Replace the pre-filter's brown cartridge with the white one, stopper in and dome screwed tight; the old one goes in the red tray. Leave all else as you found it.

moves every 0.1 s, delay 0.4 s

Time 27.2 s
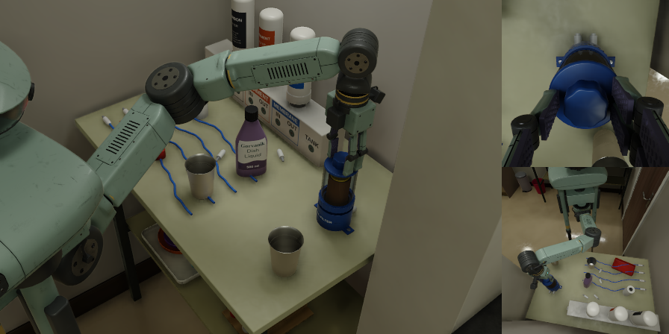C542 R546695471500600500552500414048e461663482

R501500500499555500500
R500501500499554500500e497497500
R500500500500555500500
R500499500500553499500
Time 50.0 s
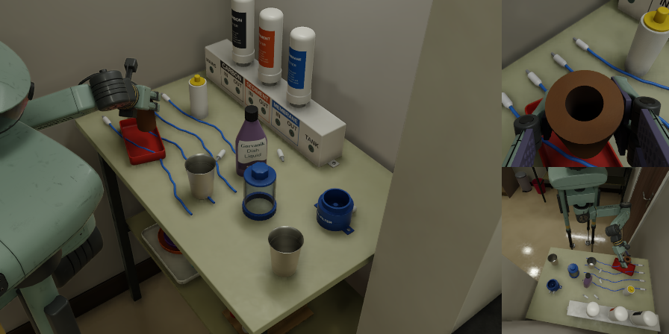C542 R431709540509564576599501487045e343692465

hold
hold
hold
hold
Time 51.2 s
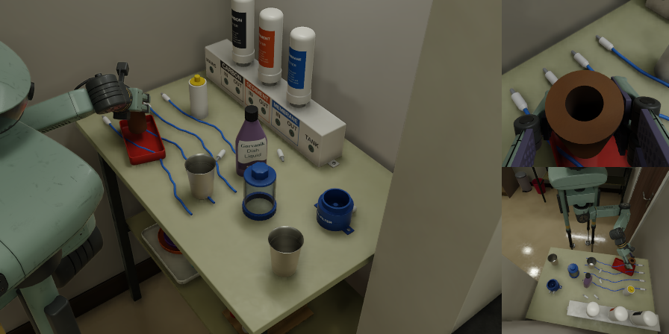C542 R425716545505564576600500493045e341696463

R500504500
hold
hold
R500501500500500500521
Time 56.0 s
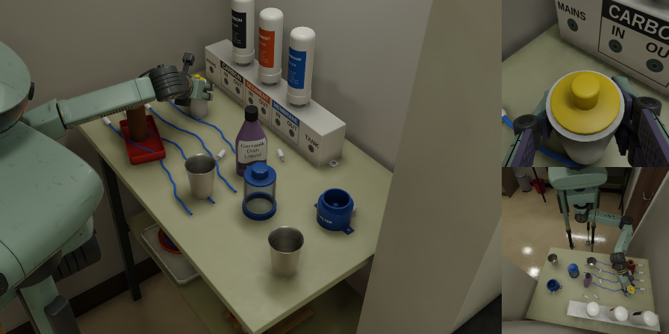C542 R464723572522560577596500472046e368699488

R504481496500501500500
R515474486500504500500
R527472476500507500500
R533472470500509500500
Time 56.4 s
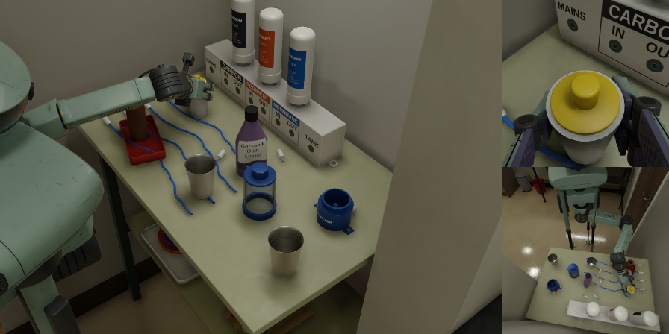C542 R464722572522560577596500472045e368699488

R536471468500509500500
R536472467500509500500e516481507
R537471466500510500500e516478506
R536471467499510500500e517481506
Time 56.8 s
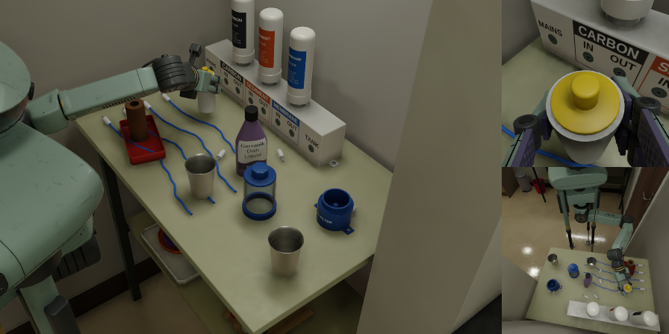C542 R472711565528560575594500465045e370694489

R536473468499510500500
R536474467500510500500
R536476466500510500500
R534481465500509500500
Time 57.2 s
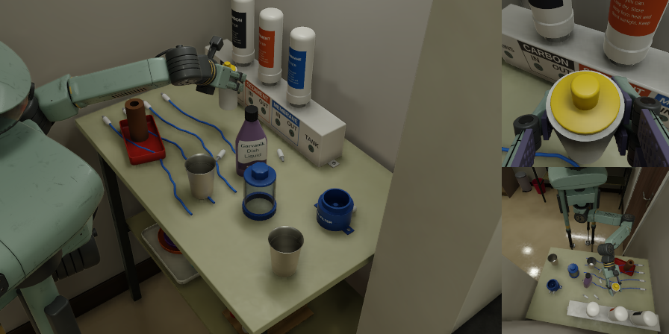C542 R487699550538560571588500452045e376686492

R533486464500509500500
R533491462500510500500
R532496462500510499500
R531502460500510499500
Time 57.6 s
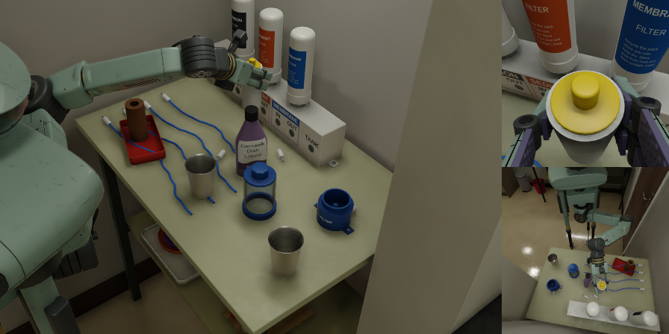C542 R502688536547560564580500440045e386679495

R530507458500509500500
R529512457500509500500
R529516455500510500500
R528518456500510500500
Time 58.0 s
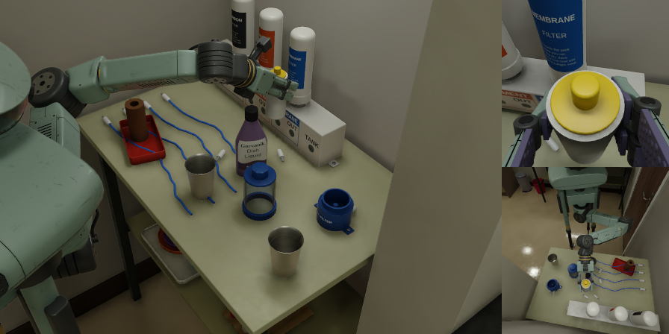C542 R517685520556560557571500430045e395675497

R528520455499510500500
R528520455499510500500
R528520455500510500500
R526518458500509500500
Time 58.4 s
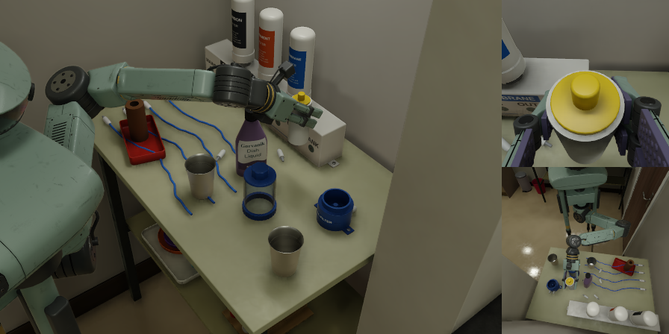C542 R529691501563560549561501420045e405676498

R523516463500508500500
R517512473500506500500
R510507483500504500500
R504503492
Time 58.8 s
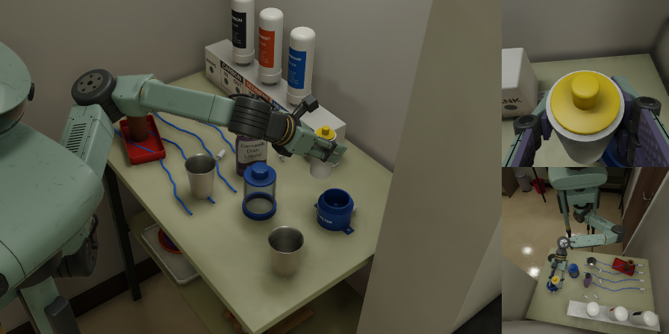C542 R541699482570560539549501413045e418678499

hold
R500500500
hold
R500501500e499498500
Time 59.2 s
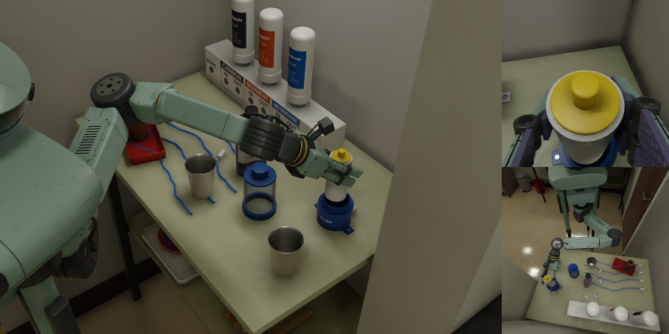C542 R548704472572560534542501409045e427680499

R500505500e498501501
R500511501499500499500e498506501
R501517501
R500521500
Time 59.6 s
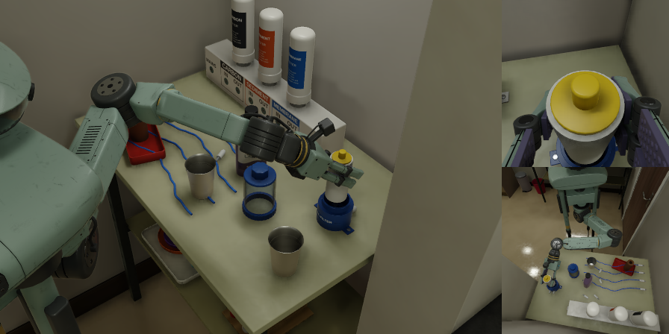C542 R548704472572560534542501409045e428680499

R500520500
R500517500
R500516500
R500517500
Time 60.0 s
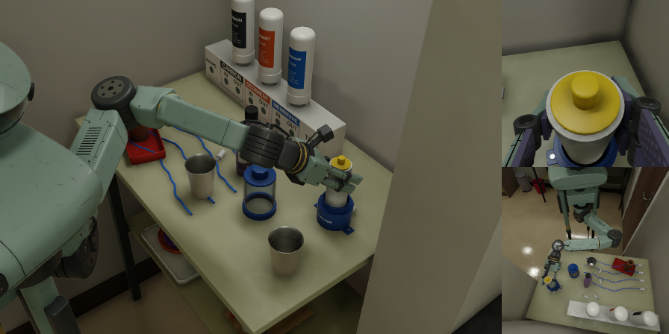C542 R548710472573560533542499409045e427682499

R500516500
R500520500
R500521500
hold
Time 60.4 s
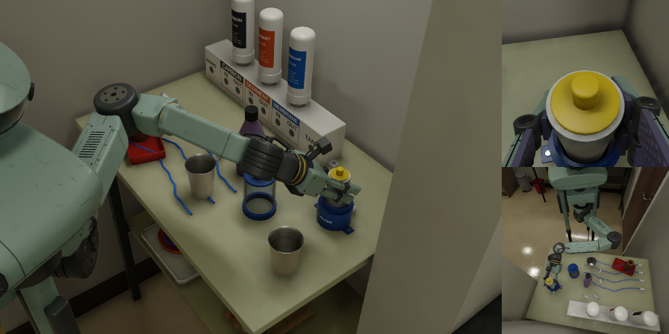C542 R548716472573559533542500409045e427687500

hold
R500517501
R500513501
R499508500
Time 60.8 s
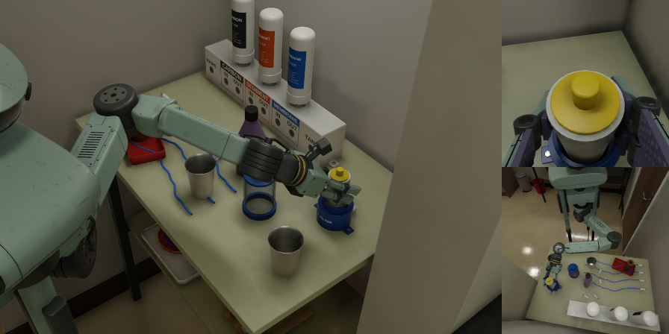C542 R548716472573559534542500409045e427687500

R499505500499500501520
R499504500
hold
hold
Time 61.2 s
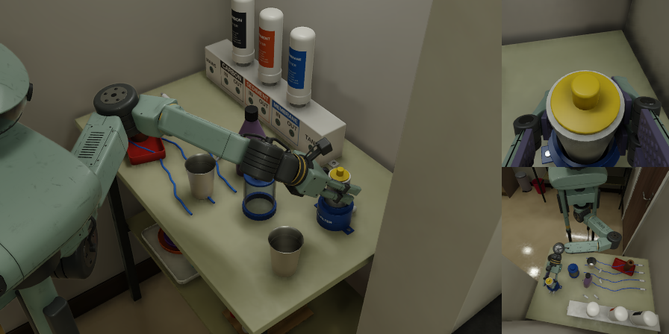C542 R548716472573560533542500409045e427687500

hold
hold
hold
hold
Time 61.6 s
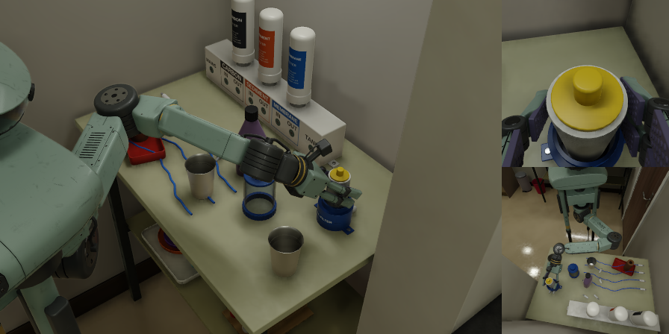C542 R548717472572561533542500409065e427688500

R497496499
R492490496
R484482493e489486500
R478477491
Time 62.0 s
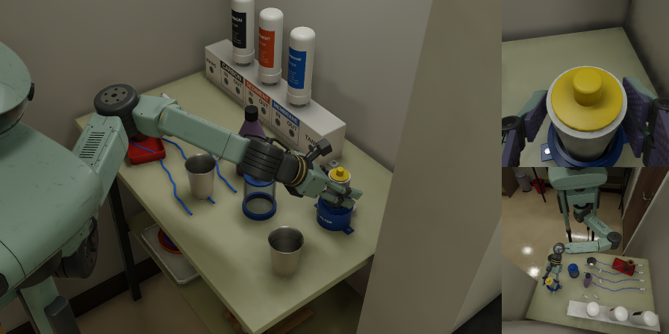C542 R548717472573560533542499409066e427688500

R476476493499499504500
R476479497497498508500
R477483502494496512500
R478488507492495515500
